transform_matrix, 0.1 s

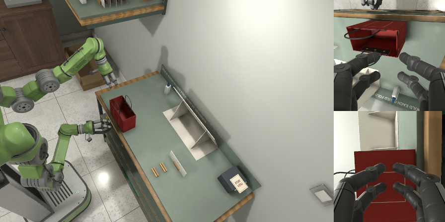R 496 -115 885, 87 -50 -2, -1 1 -100, 10, tips 19 -13 147, 18 13 147, -18 14 147, -18 -13 147. L 618 6 1091, 10 -36 -93, 22 92 -33, 30, tips 19 23 146, 18 -23 147, -18 -23 147, -18 23 147. Base. Camera 130 -752 2108, 49 32 -81, 71 -69 15
right matrix: -0.498 -0.011 0.867 0.496 -0.867 0.013 -0.498 -0.115 -0.006 -1.000 -0.016 0.885; gripper: 0.010; thumb: 0.019 -0.013 0.147; index: 0.018 0.013 0.147; middle: -0.018 0.014 0.147; ring: -0.018 -0.013 0.147
left matrix: -0.971 0.217 0.104 0.618 0.168 0.920 -0.355 0.006 -0.173 -0.327 -0.929 1.091; gripper: 0.030; thumb: 0.019 0.023 0.146; index: 0.018 -0.023 0.147; middle: -0.018 -0.023 0.147; ring: -0.018 0.023 0.147
base: 0.000 0.000 0.000

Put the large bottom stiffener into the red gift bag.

right matrix: -0.498 -0.011 0.867 0.496 -0.867 0.011 -0.498 -0.113 -0.004 -1.000 -0.015 0.885; middle: -0.018 0.013 0.147; ring: -0.018 -0.013 0.146
left matrix: -0.971 0.218 0.104 0.618 0.168 0.919 -0.357 0.009 -0.173 -0.329 -0.928 1.091
base: 0.000 -0.012 0.000
